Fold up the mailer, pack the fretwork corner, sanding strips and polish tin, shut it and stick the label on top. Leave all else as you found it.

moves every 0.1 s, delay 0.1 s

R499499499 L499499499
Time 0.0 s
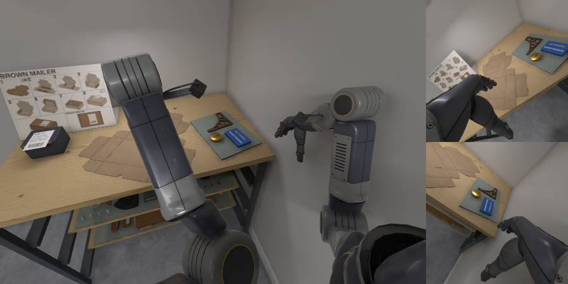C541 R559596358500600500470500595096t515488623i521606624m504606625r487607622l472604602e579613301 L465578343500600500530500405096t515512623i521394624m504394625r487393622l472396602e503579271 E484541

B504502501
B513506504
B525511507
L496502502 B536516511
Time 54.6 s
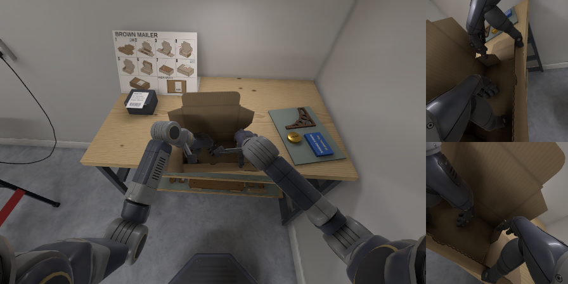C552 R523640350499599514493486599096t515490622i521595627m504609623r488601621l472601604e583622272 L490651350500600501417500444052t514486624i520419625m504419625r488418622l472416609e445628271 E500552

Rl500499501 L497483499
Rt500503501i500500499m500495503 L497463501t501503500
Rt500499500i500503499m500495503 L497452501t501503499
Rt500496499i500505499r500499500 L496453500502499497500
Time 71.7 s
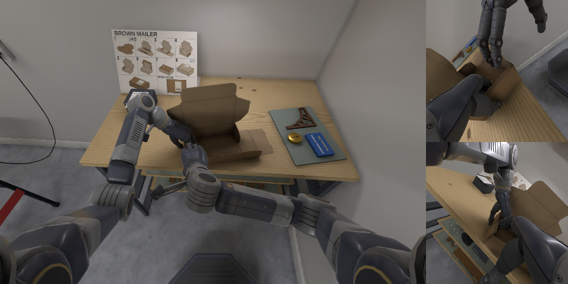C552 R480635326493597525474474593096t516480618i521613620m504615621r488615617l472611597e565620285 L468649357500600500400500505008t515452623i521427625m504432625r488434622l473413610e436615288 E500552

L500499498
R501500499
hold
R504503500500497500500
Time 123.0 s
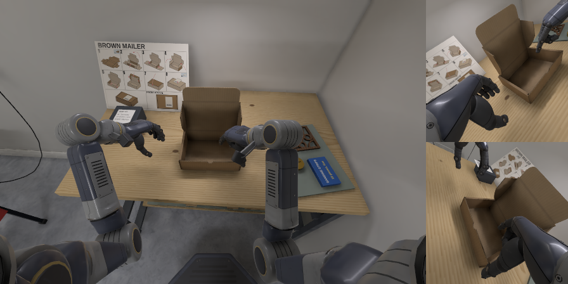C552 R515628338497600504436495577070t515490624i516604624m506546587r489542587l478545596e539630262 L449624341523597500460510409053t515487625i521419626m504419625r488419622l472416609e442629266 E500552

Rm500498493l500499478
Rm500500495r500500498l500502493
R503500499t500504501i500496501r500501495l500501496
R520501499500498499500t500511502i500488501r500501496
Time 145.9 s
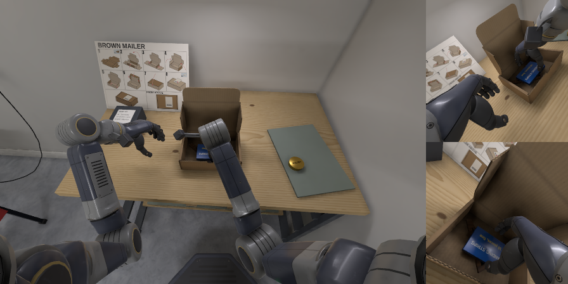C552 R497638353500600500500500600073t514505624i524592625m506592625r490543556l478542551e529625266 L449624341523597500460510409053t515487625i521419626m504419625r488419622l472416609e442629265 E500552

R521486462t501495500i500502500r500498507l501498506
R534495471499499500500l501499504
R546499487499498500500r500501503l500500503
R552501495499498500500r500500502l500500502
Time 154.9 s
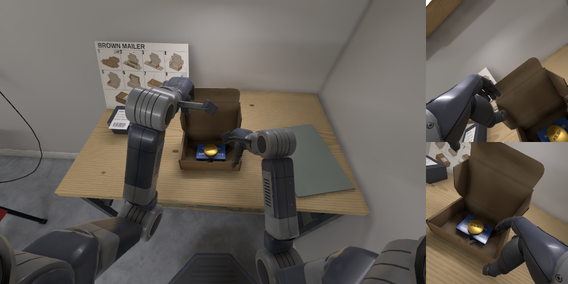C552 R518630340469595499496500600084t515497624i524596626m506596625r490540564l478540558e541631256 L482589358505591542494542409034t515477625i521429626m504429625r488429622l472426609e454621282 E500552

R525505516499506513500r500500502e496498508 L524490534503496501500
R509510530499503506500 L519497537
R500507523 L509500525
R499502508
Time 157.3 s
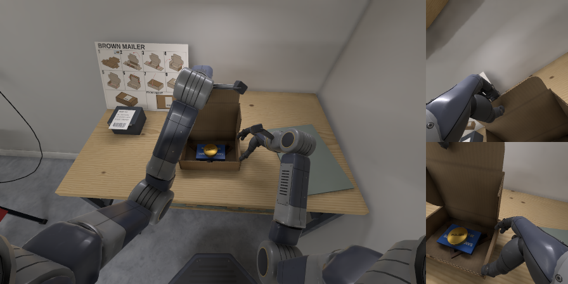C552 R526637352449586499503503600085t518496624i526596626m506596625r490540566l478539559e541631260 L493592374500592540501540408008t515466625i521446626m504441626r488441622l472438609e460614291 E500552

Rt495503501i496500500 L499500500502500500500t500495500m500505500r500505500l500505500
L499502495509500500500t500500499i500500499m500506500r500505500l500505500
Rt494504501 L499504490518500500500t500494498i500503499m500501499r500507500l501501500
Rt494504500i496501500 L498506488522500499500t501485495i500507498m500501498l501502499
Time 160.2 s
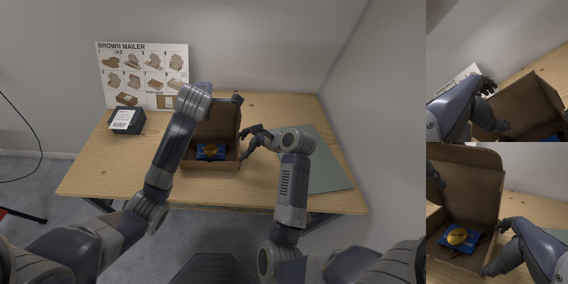C552 R526637352449586500504502600085t518495624i526595625m506595625r490541565l478539558e541631260 L494606371505595529502529404079t515499624i521404625m504408625r488407622l472407608e458619286 E500552

L498503474492500500500l501499500
L498501468493500501500
L499501468493501500500
L499504469493501500500
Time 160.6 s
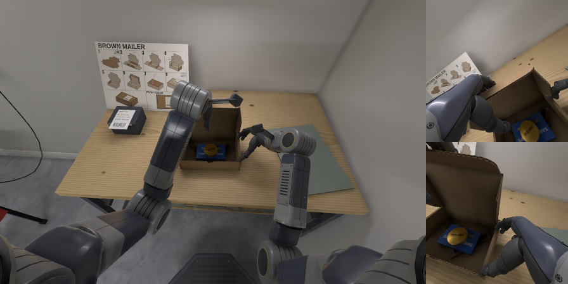C552 R526637352449586500503502600085t518495624i526596625m506595625r490541565l478539558e541631259 L493609361507599515502515401079t515500624i521407626m504407625r488406622l473404607e459619285 E500552

L499507470493500500500
L499510471492500500500
L499513472492501500500r500501500
L499516474492501500500i499502500m500503500
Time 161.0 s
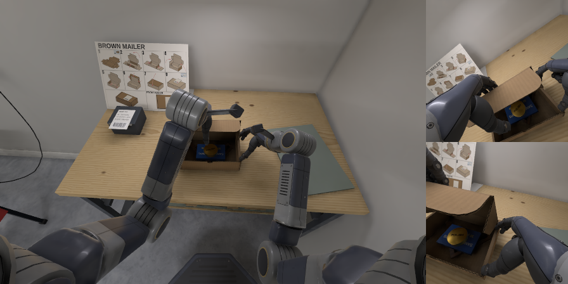C552 R526637352449586500503502600085t518495624i526595625m506595625r490541565l478539558e541631259 L494611348507600504501504400080t515500624i521405626m504405625r488405622l473405607e459622281 E500552

L499516478493501500500
L499511487
L499504495498500501500i500502500m500504500
hold
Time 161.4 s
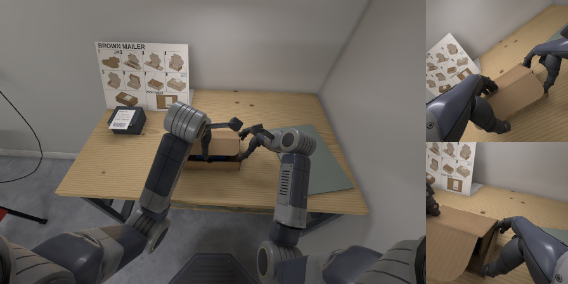C552 R526637352449586500503502600085t518495624i526596625m506595625r490541565l478539558e541631260 L494617339507600496500496400080t515500624i521406625m504405625r488406622l473405607e458625276 E500552

Lm500504500
L500501500t500496500m500502500r500503500l500504501
L500501501500501501500t500488500i501500500m500501500r500511500l500511502
L500502501500501503500t500488500m500500501r500511500l500510502
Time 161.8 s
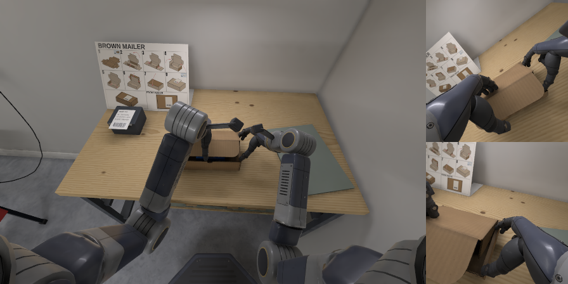C552 R526637352449586500503502600085t518495624i526596625m506595625r490541565l478539558e541631260 L494617338507600495500495400078t515499624i521407625m504406625r488407622l473406608e458624276 E500552

L500501503t500489500m500499500r500501500l499514501
L500500503500500501500t500489500r500497500l500511500
L499501503503500500500t500495500r500498500l500501500
L499503503506500500500t500497499i499505500m500503500l500487500
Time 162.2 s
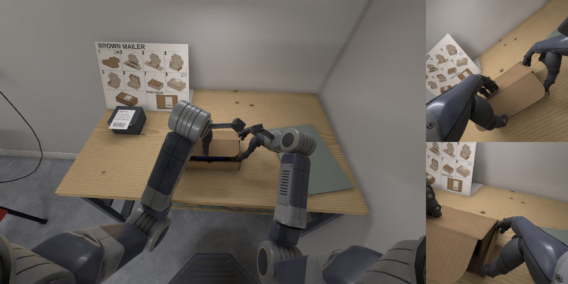C552 R526637352449586500503502600085t518495624i526596625m506595625r490541565l478539558e541631260 L494618339503600495499495400063t515484624i522407625m504405625r488412622l473424609e459624277 E500552

L499504502510500499500
L499505501514499499500t500497499i500506500m500505500l500496499
L499506500518499499500t501496500i500505500l500502500
L500506501520499499500t501495500i500505500m500503500l500502500
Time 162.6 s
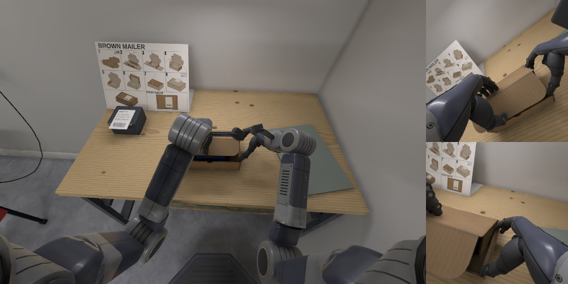C552 R526637352449586500503502600085t518495624i526596625m506595625r490541565l478539558e541631260 L494619341504599510500510400058t515482624i521411625m504409625r488411622l473412610e456628270 E500552

L499507501522499499500i500504500m500503500l499500499
L499508501523499499500t500495500i500504500l499499498
L499509500523499499500m500503500l499499498
L500510500522499500500t500496500i500503500l499500498
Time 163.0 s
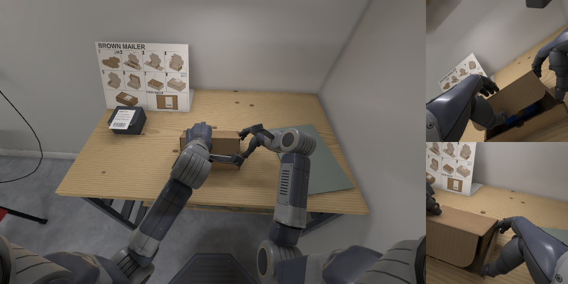C552 R526637352449586500503502600085t518496624i526596625m506595625r490541565l478539558e541631260 L494621342504591540501540409050t515479624i521416625m504412625r488411622l473417611e449633252 E500552

L501514500516500501500t500496500i500503500m500503500l499501499
L501517501508500502500i500503500l500502500
L500516502500500502500t501497500i500503500m500502500
L499514501494500502500t501496499i500504500m500502500l500502500
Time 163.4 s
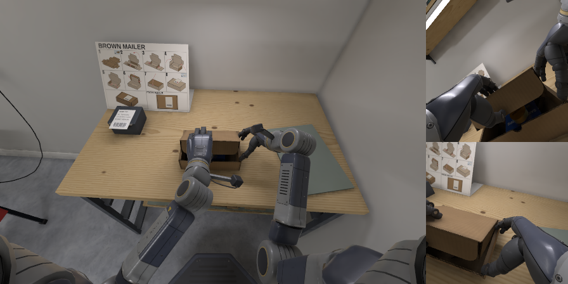C552 R526637352449586499503503600085t518496624i526596625m506595625r490541565l478539558e541631260 L494626343502580560500560420044t515476624i521418625m504416625r488411622l472418609e445633238 E500552

L499513499491500501500
L499512499491500501500
L499509500494500500500
hold
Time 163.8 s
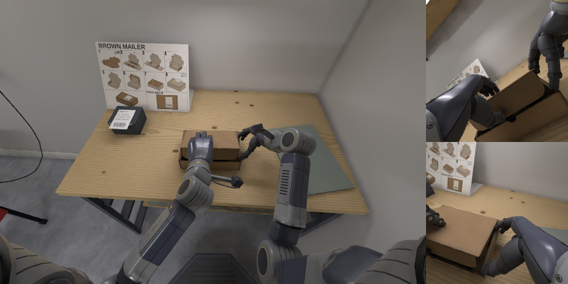C552 R526637352449586500503503600085t518496624i526596625m506595625r490541565l478539558e541631260 L494631342501585552499552415044t515476624i521419625m504417625r488411622l473420609e445633239 E500552

hold
hold
R507496498t497507501i498495500m500496500 L498504501492499501500
R515484498t497515502i498491501m500492500r500500498l501500499 L498506499485499501500
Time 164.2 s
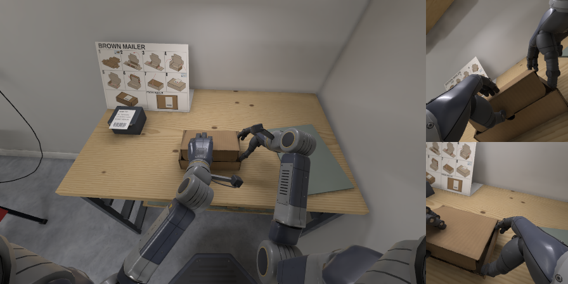C552 R526637352449586500503503600085t518496624i526596625m506595625r490541565l478539558e541631260 L494631341501586551499551414044t515477624i521419625m504417625r488411622l472420609e445633239 E500552

R512484500t500521501i499488501m500489500r500500497l501500498 L498506498483500501500m500501500l500501500
R505493499t501520499i499489500m500489499l501501498 L499506496483500501500t500496500i499503500
Rt500493498i500499499m500497500r500500503l500500502 L499504495487500500500m500502500
Rt499495499i500495499m500492500l500499503 L499502496493500500500t500501500i500503500l500501500
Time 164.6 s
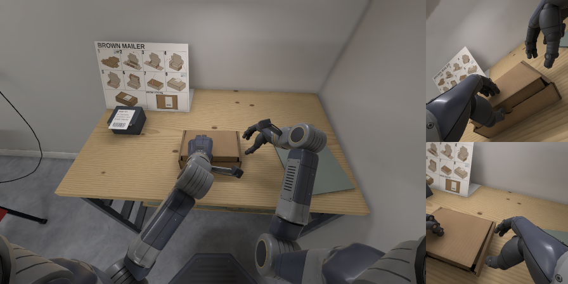C552 R530632351450586499504503600051t516517626i523584626m506584625r490541562l479540556e540630262 L493634339500595530499530405038t516472623i521421625m504418625r488411622l473421609e448633247 E500552

Rt499504500i501489500m500488501 Lt499511501i500504500m500508500r500513500
R500499499i500488500m500488500 L500500499i500504500m500508500
Rt500511500i500488500m500488500 Li500504500m500508500
Rt500512500i500492500m500494500 L500500499i500501500m500506499
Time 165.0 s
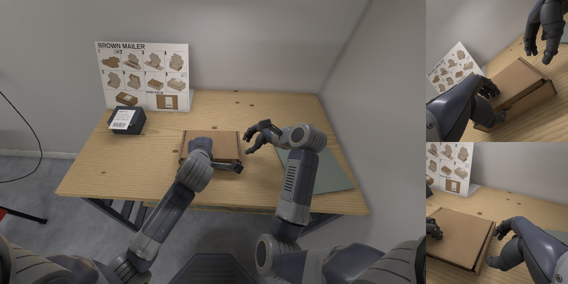C552 R531632351450587499504503600040t515518625i524574626m506572626r490541566l479539559e540630262 L493634338500597524499524403041t515479624i521424625m504422626r488421622l473422609e449633250 E500552

Rm500495500 L500502499497500500500m500505499
R500500499t500505500i500496500m500497500 L500507498488500500500i500499500
R500500500500501501500t500505498i500496499m500496499 L500510498482500500500
Rt500501500i500498500m500499500 L500506499488500501500
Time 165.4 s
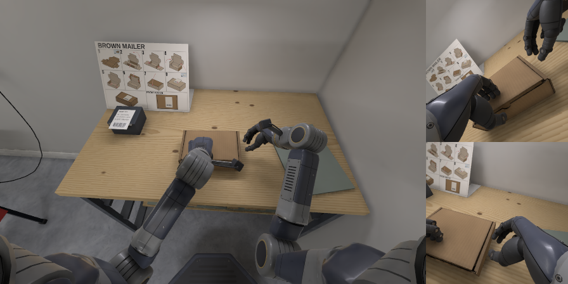C552 R531632351450587499504503600021t515529625i524565626m506564625r490541566l479539559e540630263 L493636338500599516500516401041t515482624i521425625m504427625r488424622l473422609e450632253 E500552

R500500499 L500497499m500499500
Rt500499500 L500482498499500500500m500497500
L493471500501500500500m500497501
L474478503504500500500
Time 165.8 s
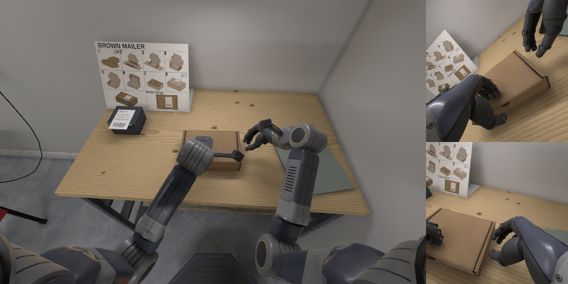C552 R531632351449586500505503600018t515530625i524563626m506563625r490541566l479539559e540630262 L493634337500600505500505400042t515482624i521425625m504427625r488424622l473422609e453631260 E500552

L457491506507501499500
L449497507509501499500
L448497507509500500500
L450497507509500500500
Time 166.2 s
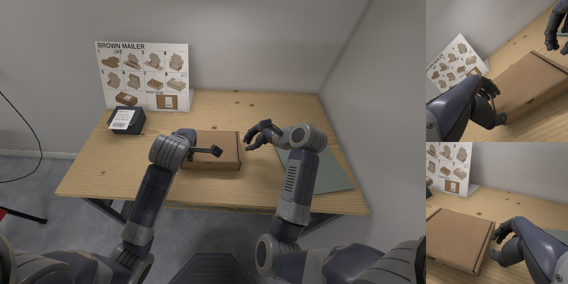C552 R531632351449586499505503600018t515530624i524563626m506563625r490541566l479539559e540630262 L478628339501599514499514401042t515482624i521425625m504425626r488424622l473422609e449632254 E500552

L450497508509500500500
L450498508509500500500
L450498507509500500500
L450497507509500500500
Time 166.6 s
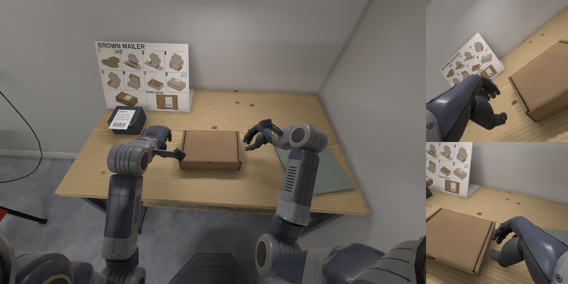C552 R531632351449586499505503600018t515530624i524563626m506563625r490541566l479539559e540630262 L455627343501596527498527404042t515482624i521425625m504425626r488424622l473422609e448633244 E500552

L450498507508499500500
L450498508508499500500
L450497508509500500500
L450497507509500500500
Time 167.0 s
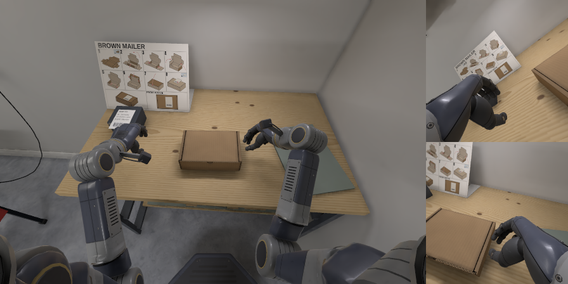C552 R531632351449586500505503600018t515530624i524563626m506563625r490541566l479539559e541630262 L433626347501592539499539408042t515482624i521425625m504425626r488424622l473422609e449633243 E500552

L450498507509500500500
L450498508509500500500
L452499508509500499500
L455502510511500499500
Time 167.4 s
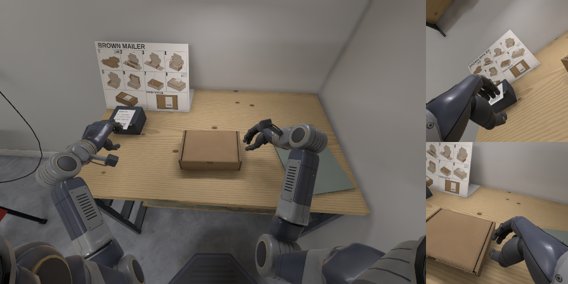C552 R531632351449586500505503600018t515530624i524563626m506563625r490541566l479539559e541630262 L411625351501586551499551414042t515482624i521425625m504425626r488424622l473422609e446633249 E500552

L466510514514501500500
L493522519518501500500
L512528519518500500500
L513520510510499500500
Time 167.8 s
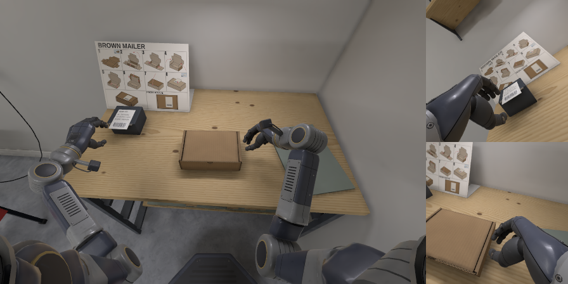C552 R531632351449586500505503600018t515530624i524563626m506563625r490541566l479539559e541630262 L398629358503573568498568427042t515482624i521425625m504425626r488424622l473422609e445633252 E500552

hold
hold
hold
L501499500
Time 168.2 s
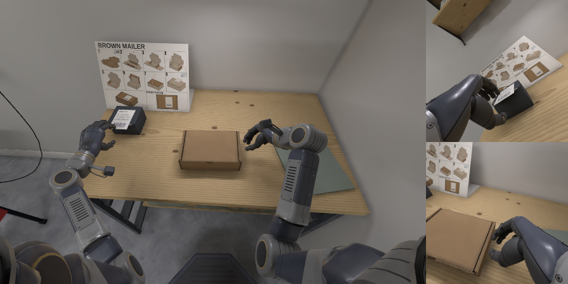C552 R531632351449586500505503600018t515530624i524563626m506563625r490541566l479539559e541630262 L400634361502567574499574433042t515482624i521425625m504425626r488424622l473422609e446633249 E500552

hold
R501500499
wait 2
R501499499
hold
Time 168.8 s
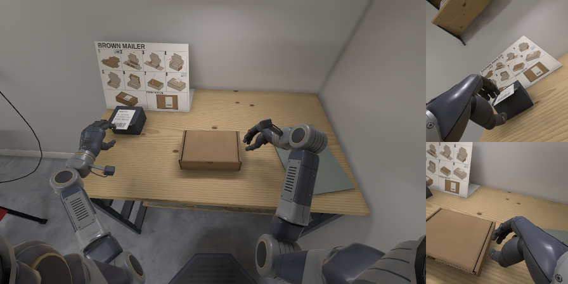C552 R531632351449586500505503600018t515530624i524563626m506563625r490541566l479539559e541630262 L401634361502567574498574433042t515482624i521425625m504425626r488424622l473422609e446633249 E500552

R499497500501498500500
R497494502502496499500
R495491504504495499500e505499507
R493488504505493498500e509499507
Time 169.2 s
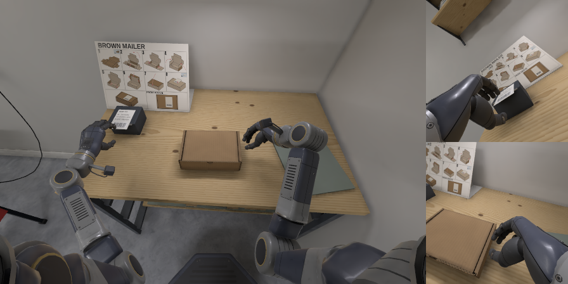C552 R530631352450587500501501600018t515530624i524563626m506563625r490541566l479539559e540630264 L401634361502567574498574433042t515482624i521425625m504425626r488424622l473422609e446633249 E500552

R493486504506491497500e509499509
R492483505508489497500e510498511
R491483505508488496500e512498512
R492483505509487495500e515497512
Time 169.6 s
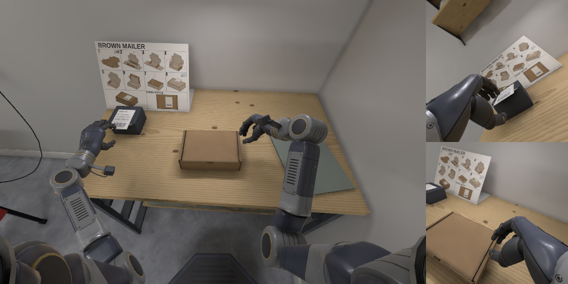C552 R527624354454589501486491599018t515530624i524563626m506563625r490541566l479539559e544629267 L401634361502567574498574433042t515482624i521425625m504425626r488424622l473422609e446633249 E500552

R493484503509486494500e518497512
R494486502509486493500e520496511
R495490500508486492500e522496510
R497494498507485492500e523496509
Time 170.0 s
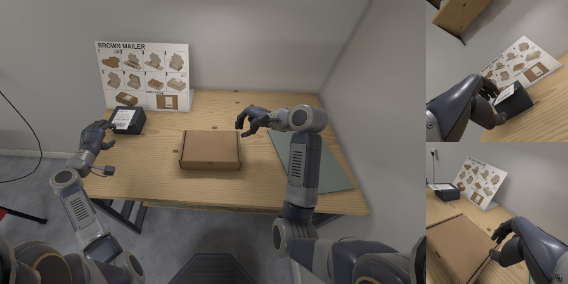C552 R524618356462592505464481591018t515530624i524563626m506563625r490541566l479539559e552628273 L401634361502567574498574433042t515482624i521425625m504425626r488424622l473422609e446633249 E500552

R500498496506485491500e524495507
R501500495505486491500e525495506
R503504493503487491500e525495504
R504507492502488492500e523495502
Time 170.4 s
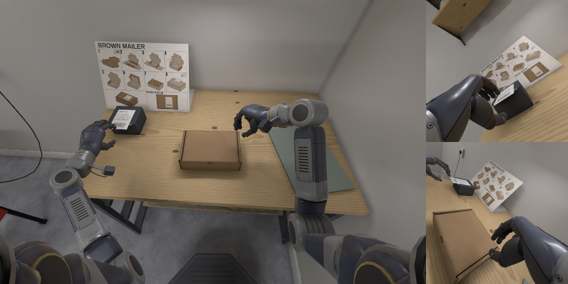C552 R524618355474596506443480579018t515530624i524563626m506563625r490541566l479539559e562626276 L401634361502567574498574433042t515482624i521425625m504425626r488424622l473422609e446633249 E500552

R505509492501489493500e522495500
R506510492501491493500e520495499
R506509492500492494500e517496498
R505508492499494496500e513496499
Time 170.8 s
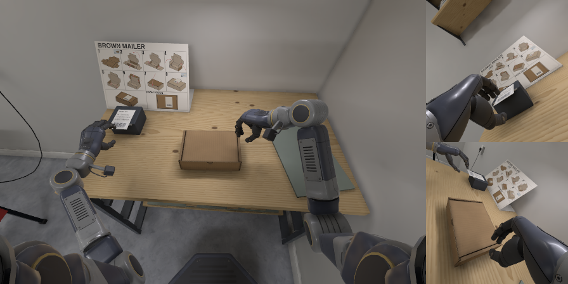C552 R526622351485599504429486569018t515530624i524563626m506563625r490541566l479539559e572624276 L401634361502567574498574433042t515482624i521425625m504425626r488424622l473422609e446633249 E500552

R504506494499496497500e510497499
R503504496500497498500e506498500
hold
hold
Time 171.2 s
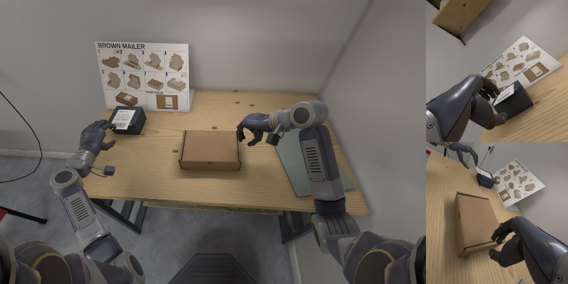C552 R528625350488599503424489565018t515530624i524563626m506563625r490541566l479539559e576623275 L401634361502567574498574433042t515482624i521425625m504425626r488424622l473422609e446633249 E500552

L500499501t500499500i500501500m500502500r500501500l500502500
L501501511t500495500i500505500m500506500r500506500l500506500
L502503522
R500500499 L502504527t500495500i500505500m500506500r500506500l500506500
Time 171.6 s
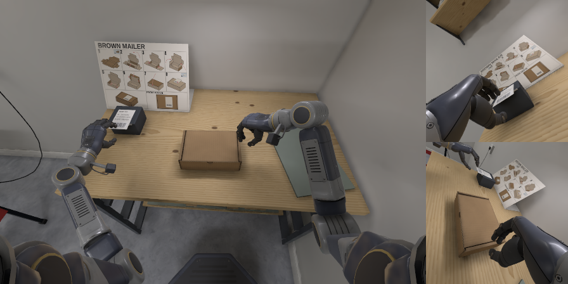C552 R528625350488599503424489565018t515530624i524563626m506563625r490541566l479539559e576623276 L401634365502567574499574433036t515479624i521428625m504429626r488428622l473426609e445633251 E500552

L502503525t500496500i500505500m500506500r500506500l500505500
L501501515t500496500i500505500m500506500r500506500l500505500
Lt500496500i500505500m500506500r500506500l500505500
Lt500496500i500505500m500506500r500506500l500505500
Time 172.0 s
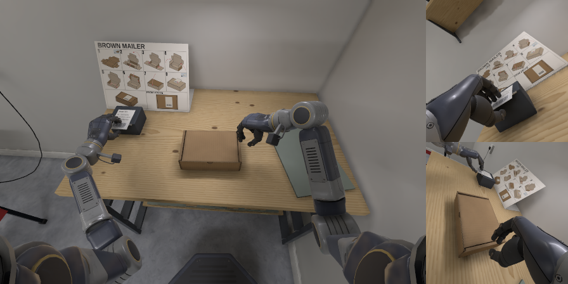C552 R528625349488599503424489565018t515530624i524563626m506563625r490541566l479539559e576623275 L401636373502567574498574433024t515474624i521434625m504436626r488435622l473432609e443631257 E500552

Lt500495500i500505500m500506500r500506500l500505500
Lt500495500i500505500m500506500r500506500l500505500
Lt500495500i500505500m500506499r500506500l500504500
Lt500495500i500505500m500501499r500506499l500504500
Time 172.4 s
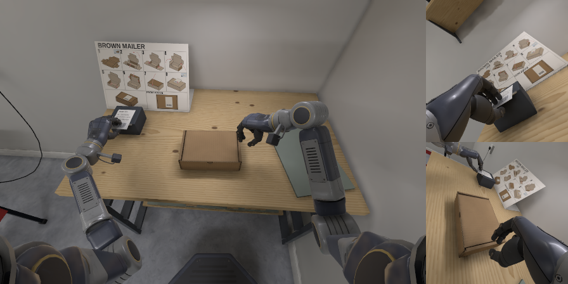C552 R528625349488599503424489565018t515530624i524563626m506563625r490541566l479539559e576623275 L401636373502567574498574433012t515469624i521440626m504443626r488443622l473439609e442631257 E500552

Lt500495500i500506500m500501499r500505499l500505500
Lt500494500i500506500
L500498499t500497499i500504499r500502500l500506500
L500493497499500500500t501492497i500503498m500502499r500501500
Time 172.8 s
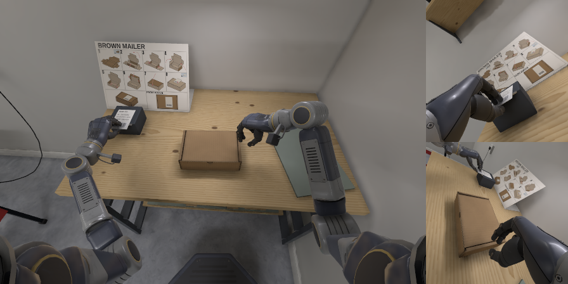C552 R528625350488599503424489565018t515530624i524563626m506563625r490541566l479539559e576623276 L401635373502567574498574433007t515466625i521445626m504444625r487448621l473444609e443631257 E500552

L500486495497500500500t501492497i500504498m500502499
L500479491496500500500t501493498i500505498m500503499r500502499l500502500
L500472488495500500500r500501499
L500466487493500501500t500495498i499505498
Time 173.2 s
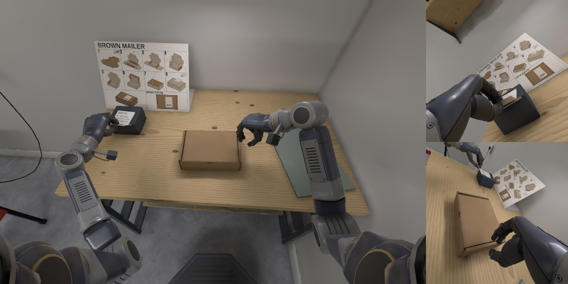C552 R528625349488599503424489565018t515530624i524563626m506563625r490541566l479539559e576623275 L401629370502570571498571430000t515460623i521448625m504446625r487449621l472449609e442631257 E500552

L499461487492500501500t500494498m500502499
L499460487491500500500t501493498i499506498m500503499
L503463487491500500500t501492498
L521477489i500507497
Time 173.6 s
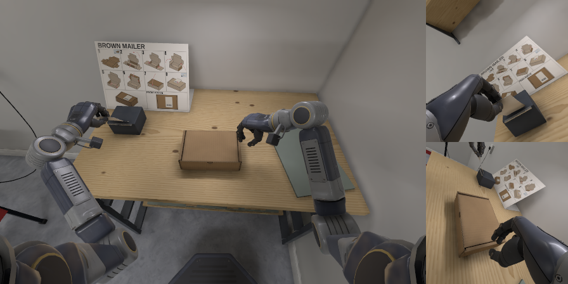C552 R528625350488599503424489565018t515530624i524563626m506563625r490541566l479539559e576623275 L401613365501579562498562421000t515459623i520448625m504447625r487449621l472449609e439630262 E500552

L540492492t501491497m500504498l500501500
L551499494
L552499495501500500500
L551500495
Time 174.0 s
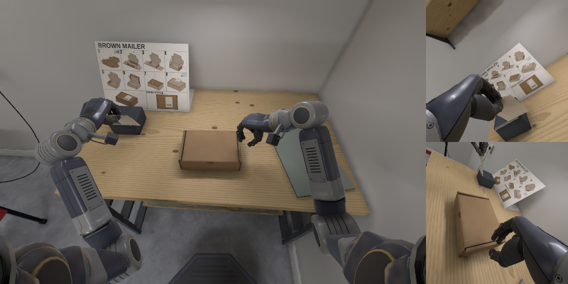C552 R528625349488599503424489565018t515530624i524563626m506563625r490541566l479539559e576623275 L418609362501580560498560420000t515459623i521448624m504447624r487449621l472450609e443631259 E500552

L550500494501500500500
L550500494501500500500
L550500494501500500500
L550500494501500500500
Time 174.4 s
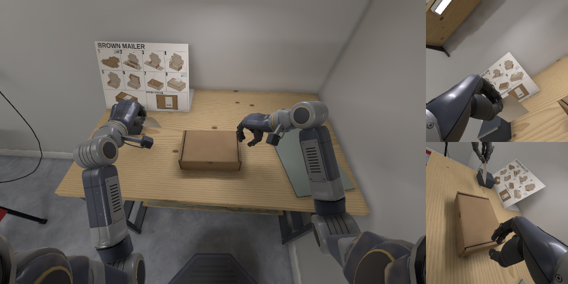C552 R528625350488599503424489565018t515530624i524563626m506563625r490541566l479539559e576623275 L440609361501579561499561421000t515459623i521448625m504447624r487449621l473450609e447633250 E500552

L550500495502500499500
L550500495
L550500494501500500500
L550500494
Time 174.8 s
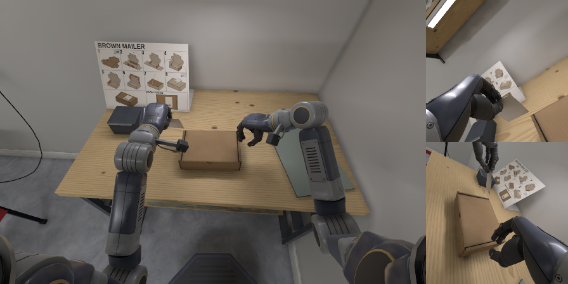C552 R528625350488599503424489565018t515530624i524563626m506563625r490541566l479539559e576623275 L462609359501578562499562422000t515459623i521448625m504447624r487449621l473450609e449633246 E500552

L549500495501499500500m501505498
L549500495
L549500494501500500500
L549500494501500500500
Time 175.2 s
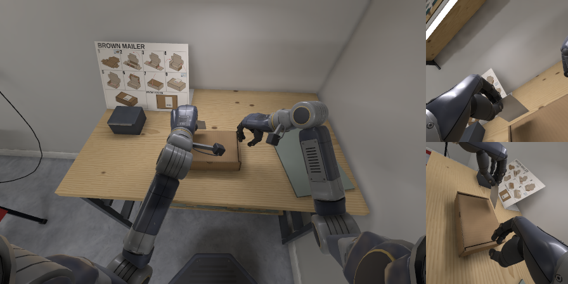C552 R528625350488599503424489565018t515530624i524563626m506563625r490541566l479539559e576623275 L484610358500577563500563423000t515459623i521448625m504448625r487449621l473450609e450633250 E500552

L546500494501500500500
L528499496
L509499498
hold
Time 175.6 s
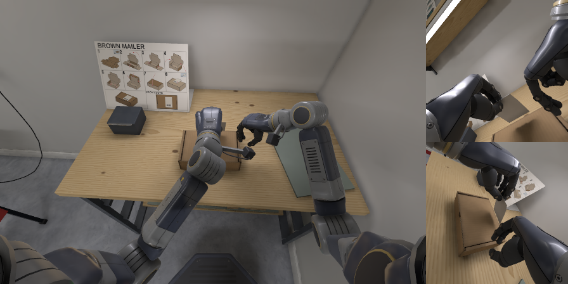C552 R528625350488599503424489565018t515530624i524563626m506563625r490541566l479539559e576623275 L500610356500577564499564423000t515459623i521448625m504448625r487449621l473450609e454632256 E500552

hold
hold
hold
R493501507500493497500 L499508495503500500500
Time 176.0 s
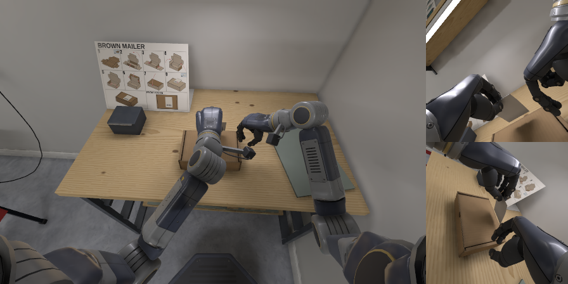C552 R528625350488599503424489565018t515530624i524563626m506563625r490541566l479539559e576623275 L500610356500577564499564423000t515459623i521448625m504448625r487449621l473450609e454632256 E500552

R486502514499487495500 L498517490506499500500
R484502516499485495500 L499521487507500499500t500492498i499507498m500505497
R484503516500485495500 L499521486507501499500
R484503516500485495500 L499520485507501500500
